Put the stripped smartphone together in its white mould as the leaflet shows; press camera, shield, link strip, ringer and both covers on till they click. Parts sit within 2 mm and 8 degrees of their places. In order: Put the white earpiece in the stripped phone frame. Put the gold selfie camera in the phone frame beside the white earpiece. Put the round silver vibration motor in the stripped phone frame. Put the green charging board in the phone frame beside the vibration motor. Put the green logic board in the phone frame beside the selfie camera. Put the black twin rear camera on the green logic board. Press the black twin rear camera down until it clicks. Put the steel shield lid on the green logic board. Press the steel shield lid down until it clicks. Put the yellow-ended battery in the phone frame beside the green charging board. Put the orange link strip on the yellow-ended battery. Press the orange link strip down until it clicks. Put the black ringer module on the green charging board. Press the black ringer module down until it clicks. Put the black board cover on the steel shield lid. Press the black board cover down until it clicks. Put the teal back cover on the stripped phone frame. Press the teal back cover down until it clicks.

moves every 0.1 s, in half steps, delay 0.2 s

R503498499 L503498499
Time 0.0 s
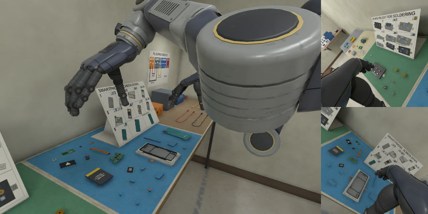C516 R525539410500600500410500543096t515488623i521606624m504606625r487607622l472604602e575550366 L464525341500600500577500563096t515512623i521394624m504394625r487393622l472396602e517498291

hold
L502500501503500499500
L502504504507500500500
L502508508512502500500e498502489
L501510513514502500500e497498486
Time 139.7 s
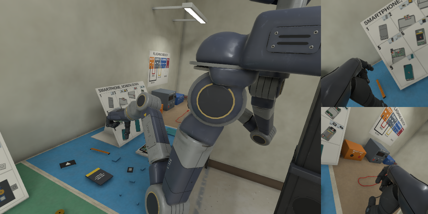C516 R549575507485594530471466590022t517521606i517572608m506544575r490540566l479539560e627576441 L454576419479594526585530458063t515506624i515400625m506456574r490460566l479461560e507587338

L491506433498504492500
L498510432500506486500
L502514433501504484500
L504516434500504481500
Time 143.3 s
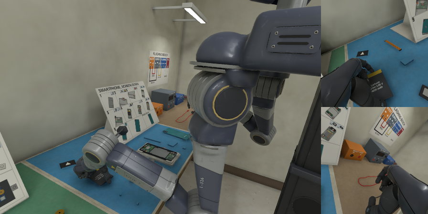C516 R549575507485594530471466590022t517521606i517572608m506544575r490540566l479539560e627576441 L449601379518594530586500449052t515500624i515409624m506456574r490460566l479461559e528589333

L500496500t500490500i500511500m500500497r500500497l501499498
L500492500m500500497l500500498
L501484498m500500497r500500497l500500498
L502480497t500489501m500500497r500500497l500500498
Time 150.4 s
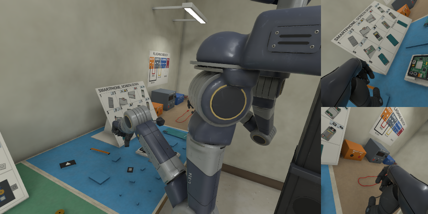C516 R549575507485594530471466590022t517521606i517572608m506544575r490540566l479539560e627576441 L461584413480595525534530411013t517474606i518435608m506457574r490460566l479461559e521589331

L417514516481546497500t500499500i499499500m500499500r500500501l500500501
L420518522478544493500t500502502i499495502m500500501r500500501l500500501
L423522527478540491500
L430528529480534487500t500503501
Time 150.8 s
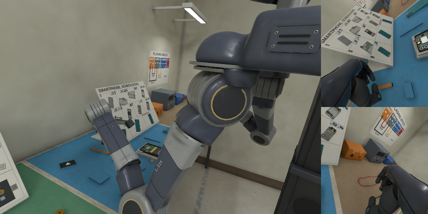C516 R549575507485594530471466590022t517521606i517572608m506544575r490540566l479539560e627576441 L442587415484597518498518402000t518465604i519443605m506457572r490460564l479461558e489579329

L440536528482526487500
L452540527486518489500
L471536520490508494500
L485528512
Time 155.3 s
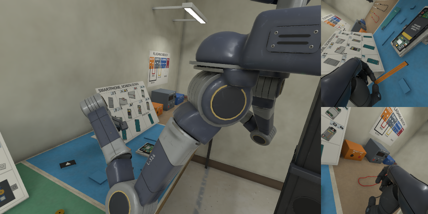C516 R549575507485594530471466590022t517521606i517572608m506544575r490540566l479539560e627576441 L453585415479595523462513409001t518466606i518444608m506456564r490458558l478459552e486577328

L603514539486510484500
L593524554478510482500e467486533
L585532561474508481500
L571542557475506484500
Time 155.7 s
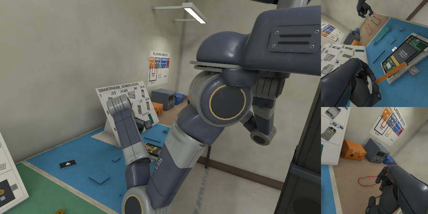C516 R549575507485594530471466590022t517521606i517572608m506544575r490540566l479539560e627576441 L477587421488598519455512411001t518466606i518444608m506456564r490458558l478459552e494582330

L558548546479504489500
L539544527488502493500t499497499i501505497r500499499
L523534512495500497500
R500498496 L511518502
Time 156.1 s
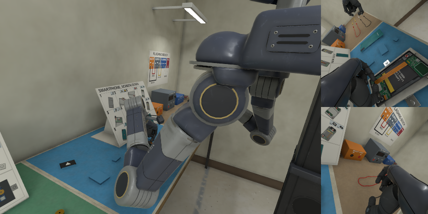C516 R549576507485594530471466590022t517521606i517572608m506544575r490540566l479539560e627576441 L492596431499600501452500412001t518466606i518444608m506456564r490458558l478459552e487578340

L504506498
hold
hold
L501504498500490500500
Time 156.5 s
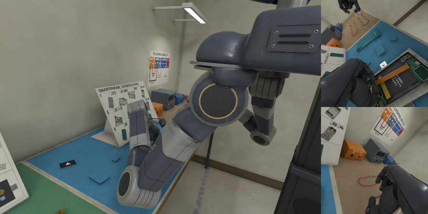C516 R549575507485594530471466590022t517521606i517572608m506544575r490540566l479539560e627576441 L494600432500600500452500412002t517466607i519444608m506456564r490457557l478459552e488579341

L501510498500482500500
L501508498502486501500
L499504497
L499502497
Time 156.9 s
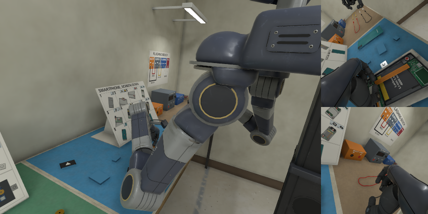C516 R549575507485594530471466590022t517521606i517572608m506544575r490540566l479539560e627576441 L494602432500600500460500408002t517466607i519444608m506456564r490457557l478459552e490580340

L501502498
hold
L501500498
hold
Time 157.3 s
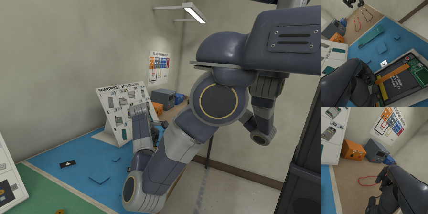C516 R549575507485594530471466590022t517521606i517572608m506544575r490540566l479539560e627576441 L494602432500600500461500408002t517466607i519444608m506456564r490457557l478459552e492581340

hold
Lt500498499i500502499
Lt501500500i500501500
Lt500502500i500498500
Lt500504501i500497500
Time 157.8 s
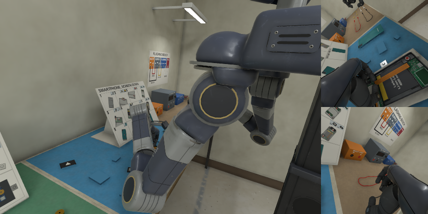C516 R549575507485594530471466590022t517521606i517572608m506544575r490540566l479539560e627576441 L494602432500600500461500408002t517466607i519444608m506456564r490457557l478459552e492581340

Lt500505500i499493500m500500501r500500501l500500501
Lt500502500i499494500m500500502
Li499495500r500501501
Li499497500r500501501l500501501
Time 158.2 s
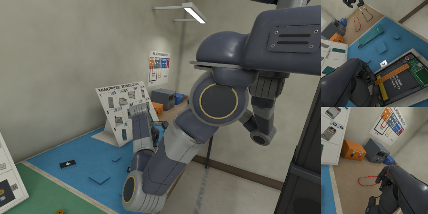C516 R549575507485594530471466590022t517521606i517572608m506544575r490540566l479539560e627576441 L494602432500600500461500408007t517470607i518441608m506456565r490458557l478459552e492581340

L501498498i500497500
L501492498
L499480494
L496468488i500501500m500501502r500500501l501500501
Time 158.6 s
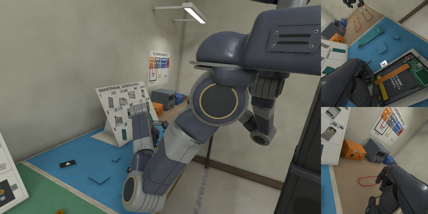C516 R549575507485594530471466590022t517521606i517572608m506544575r490540566l479539560e627576441 L494602432500600500461500408010t517470607i518436608m506456566r490459559l478460554e492581340

L495470485t500499499i500502500m500501505r500500502l501500502
L496484491m500500506l500500503
Lm500500505r500500502l500500503
Lm500500502r500500502
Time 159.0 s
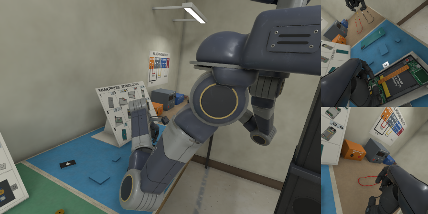C516 R549575507485594530471466590022t517521606i517572608m506544575r490540566l479539560e627576441 L493596431499600500461500408008t517470607i518436608m506457570r490459560l479460555e490580340

Lm500500502r500500502l500500502
L509502496501500498500t500496500i500505500r500501504l501501502
L523506491l501501502
L532510487504500498500t501496500i501505500
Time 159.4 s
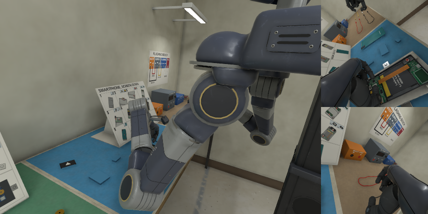C516 R549575507485594530471466590022t517521606i517572608m506544575r490540566l479539560e627576441 L493596431500600500461500408008t517469606i518437608m506457573r490459563l478460558e490580340

L534512488506500499500i501505500
L534512488506500499500t500498500i500505500
L532512487t500498500i500505500e530512483
L525512490503500499500t500498500i501505500
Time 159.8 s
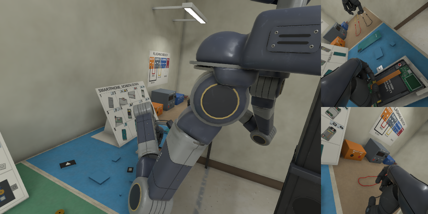C516 R549575507485594530471466590022t517521606i517572608m506544575r490540566l479539560e627576441 L500599429501600503461503408000t518465606i519443608m506457574r490460566l479461560e496583337

L511510493t500497500
L504510498t500497500
L501512498t500496500
L499510497t500496500
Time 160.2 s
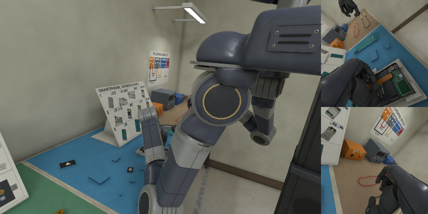C516 R549575507485594530471466590022t517521606i517572608m506544575r490540566l479539560e627576441 L504602427502600505461505408000t518462606i520448608m506457574r490460566l479461560e502585334

Lt500496500
L501502498498500499500t500501500
L501488498t501493495i501508495m500500499r500500499l500500499
L501484498t503485490i503515489m500500497r500500497l500500497
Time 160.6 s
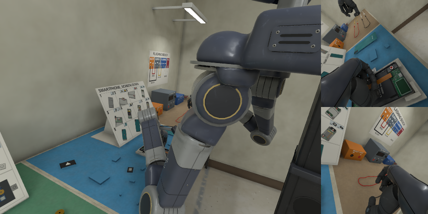C516 R549575507485594530471466590022t517521606i517572608m506544575r490540566l479539560e627576441 L504602427502600505461505408000t517460606i520448608m506457574r490460566l479461560e503585334

L501488498t504479485i504519484l501500497
Lm500500497r500500497
Li504518486m500500497r500500497l501499497
Lm500500497
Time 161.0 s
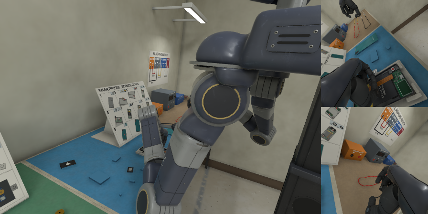C516 R549575507485594530471466590022t517521606i517572608m506544575r490540566l479539560e627576441 L504600427502600504461505408000t517459606i520450607m506456571r490460563l479461557e501585335

L496492495502500501500t503483488i503515488l500500499
L490482489503500502500t501496496i500501496m500500502r500500502l501500502
L478472482510496504500t500512500i498484500m500500505r500499504l500500503
L462468471519490507500t499519501i498480501m500500505r500500504l500500503
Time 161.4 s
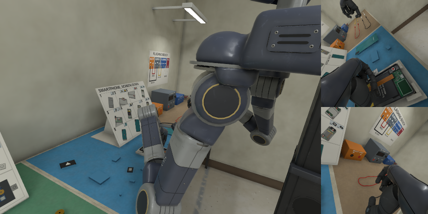C516 R549575507485594530471466590022t517521606i517572608m506544575r490540566l479539560e627576441 L503599427502600505461505408000t517459606i520450607m506456568r490460561l479460555e501585335

L446470459523484512500t499519502i497480502m500500502
L433474448526478514500t499511501m500500502r500500502l500500502
L429484436520474513500t500504500m500500501
L434494425507472507500r500500501l500500501
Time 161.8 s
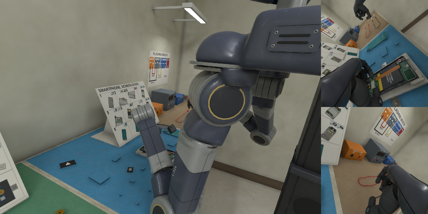C516 R549575507485594530471466590022t517521606i517572608m506544575r490540566l479539560e627576441 L493592420494598520469517407019t516477606i517429608m506457573r490460565l479461558e511587330

L444502420494470498500
L454512419480472487500i500501500
L464522425472476480500
L474530436472482480500
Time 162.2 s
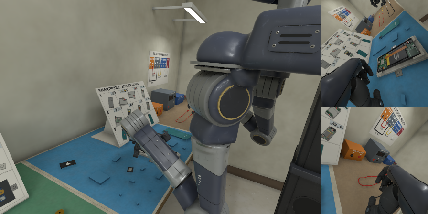C516 R549575507484594530471466590022t517521606i517572608m506544575r490540566l479539560e627576441 L479591404487597520489519402022t517479606i516427608m506457574r490460566l479461559e531589332

L483532456477488483500
L489530476486494489500
L494522491493498496500
hold
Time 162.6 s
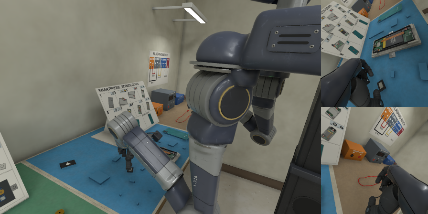C516 R549575507485594530471466590022t517521606i517572608m506544575r490540566l479539560e627576441 L474598392499600502503502400022t517479606i517428608m506457574r490460566l479461559e526589331

L501502498
L501500498
hold
L502508504
L502526511
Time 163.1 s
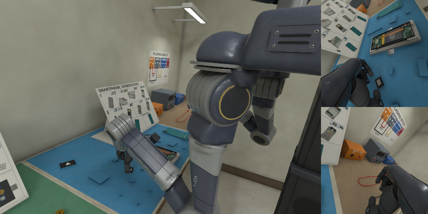C516 R549575507485594530471466590022t517521606i517572608m506544575r490540566l479539560e627576441 L474600391500600500503500400022t517479606i517428608m506457574r490460566l479461559e526589331

L502532511
L504524505
L501512498
L499504497
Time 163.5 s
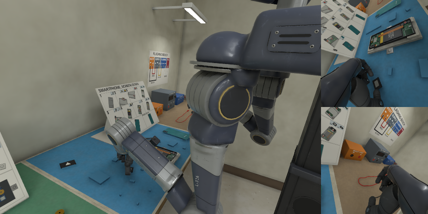C516 R549575507485594530471466590022t517521606i517572608m506544575r490540566l479539560e627576441 L474605393500600500503500400022t517479606i517428608m506457574r490460566l479461559e529589332

hold
hold
Lt500496500i500504500
Lt501495500i501505500
Li501505500
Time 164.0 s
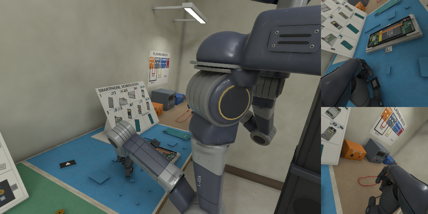C516 R549575507485594530471466590022t517521606i517572608m506544575r490540566l479539560e627576441 L474606393500600500503500400022t517479606i517428608m506457574r490460566l479461559e530589332

Li501505500
Lt500498500i500505500
Lt500498500i500505500
Lt500501500i500501500
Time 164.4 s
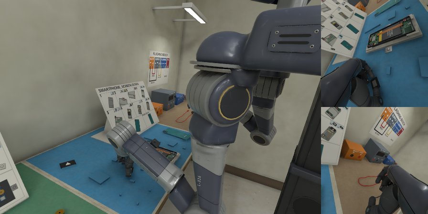C516 R549575507485594530471466590022t517521606i517572608m506544575r490540566l479539560e627576441 L474606393500600500503500400014t517474606i518434608m506457574r490460566l479461559e530589332

Lt500498499i501503498m500500498r500500498l500500499
Lm500500497r500500497l500500497
L501496498t500495498i501504498m500500497
L501492498m500500497r500500497
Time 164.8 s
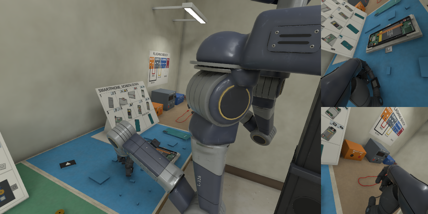C516 R549575507485594530471466590022t517521606i517572608m506544575r490540566l479539560e627576441 L474606393500600500503500400013t517474607i518435608m507456573r490460565l479461559e530589332

L501486498i500505498m500500497r500500497l501499498
L501480498m500500497l501499498
L501484498t500497498m500500497r500500497l501499498
Li501506498m500500497l500500498
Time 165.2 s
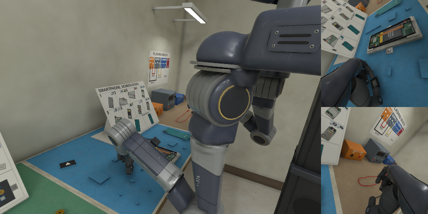C516 R549575507485594530471466590022t517521606i517572608m506544575r490540566l479539560e627576441 L474604394500600500503500400013t517473607i517435608m507456569r490460561l479460556e529589332

hold
Lm500499498r499499498l500499498
L501498498
L504488500502500501500
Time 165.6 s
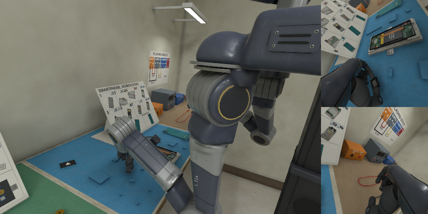C516 R549575507485594530471466590022t517521606i517572608m506544575r490540566l479539560e627576441 L474603394500600500503500400013t518473607i517435608m507456566r491460559l479460553e527589331

L510474506505502503500
L522460521511508509500
L534456536519512515500
L548462547527520517500
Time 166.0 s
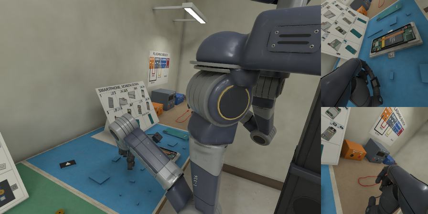C516 R549575507485594530471466590022t517521606i517572608m506544575r490540566l479539560e627576441 L476599395498600503502503400013t518473607i517435608m507455565r490459558l478458552e527589331

L558470554527528517500
L571482552519532512500
L581494544505536503500
L585506530489536495500
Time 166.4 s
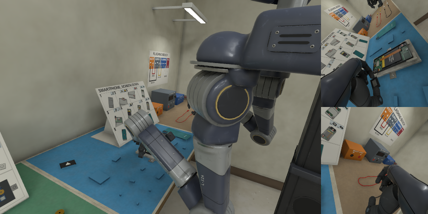C516 R549575507485594530471466590022t517521606i517572608m506544575r490540566l479539560e627576441 L487591407488597522483519403013t518473607i517435608m507455565r490459558l478458552e535588333

L584518518475530491500
L573528508470524491500e421502490
L560534503472516492500e432498495
L539534499480508494500
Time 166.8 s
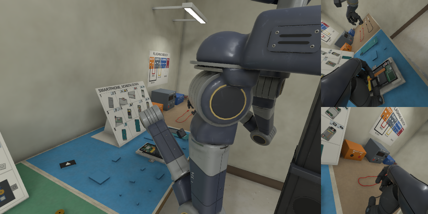C516 R549575507485594530471466590022t517521606i517572608m506544575r490540566l479539560e627576441 L506594413496599512460510409013t518473607i517435608m507455565r490459558l478458552e528589331

L523528501490504496500
L510516499
L503504499
hold
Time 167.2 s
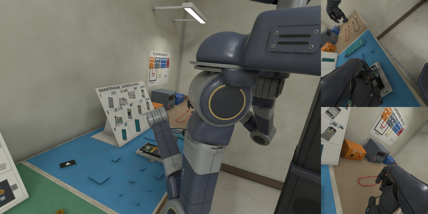C516 R549575507485594530471466590022t517521606i517572608m506544575r490540566l479539560e627576441 L513601413500600500455499411013t518473607i517435608m507455565r490459558l478458552e520589330

hold
L500500496
L500502496502502501500
L500502496
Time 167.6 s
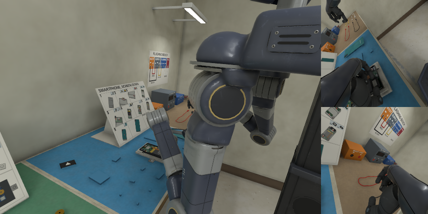C516 R549575507485594530471466590022t517521606i517572608m506544575r490540566l479539560e627576441 L513601413500600500455500411013t518473607i517435608m507455565r490459558l478458552e520589330

hold
L499502497
Lt499498499m500500499r500499500
hold
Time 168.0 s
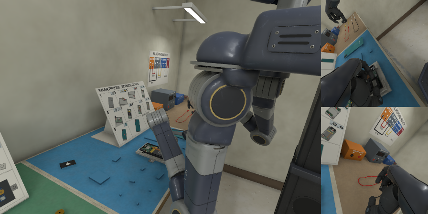C516 R549575507485594530471466590022t517521606i517572608m506544575r490540566l479539560e627576441 L513601413499600500454500411013t518473607i517435608m507455565r490459558l478458552e523589330

hold
Lt500499499i501503499
Lt500500499i500499500m500500501r500501500
Lt500501500i500498500
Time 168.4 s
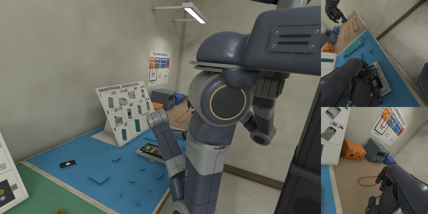C516 R549575507485594530471466590022t517521606i517572608m506544575r490540566l479539560e627576441 L513602413500600500454500411013t517473607i517435608m507455564r490458558l479458552e523589330

Lt500503500i499497500
Lt500504500i499495500m500500502r500500502l500501501
Lm500501505r500502503
Lm500501507r500501505l501503503
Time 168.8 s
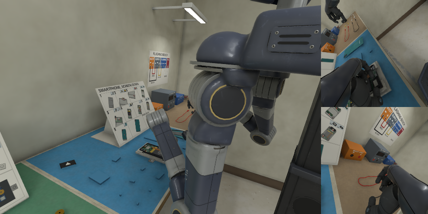C516 R549575507485594530471466590022t517521606i517572608m506544575r490540566l479539560e627576441 L513602413500600500454500411016t517475607i517432608m507455565r490459558l479458552e523589330

Lt499500500i500499499r500500504l501502506
L501496498m500500504r500500503l500501505
L502492497r500500502
L500482493r500500502
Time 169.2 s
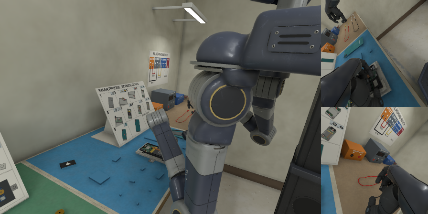C516 R549575507485594530471466590022t517521606i517572608m506544575r490540566l479539560e627576441 L513601413500600500454500411019t517477607i517429608m507457572r490460563l479461557e523589330

L494468487m500500501l500500501
L492468486r500500502
hold
hold
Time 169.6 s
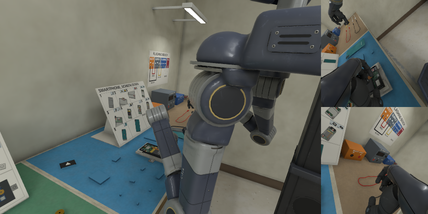C516 R549575507485594530471466590022t517521606i517572608m506544575r490540566l479539560e627576441 L512597411499600501454500411019t517477607i517429607m507457574r490460565l478461559e519589330

Lr500499500
hold
L501500498t501495500i501505500
L500504500497500501500
L502506501
L502506501i500505501
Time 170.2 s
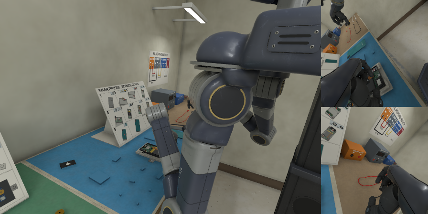C516 R549575507485594530471466590022t517521606i517572608m506544575r490540566l479539560e627576441 L512596411500600500454500411018t517476607i517430607m507457574r490460566l478461559e517588330

L502508501499500502500t500499500
L502508501t500498500i500505500
L502506501497500501500t500497500i501506500
L502506501t500496500i501506500
